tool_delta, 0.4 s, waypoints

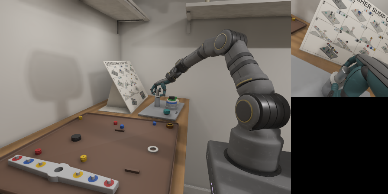R 73 207 900, -17 96 -21, -84 -3 54, 17, tips 14 18 91, 14 59 92, 5 37 54. Base. Camera 283, 1 23 97, 100 -3 0

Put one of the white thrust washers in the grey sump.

R500500504500500500498t499502499i500497499m500501500 B500500500
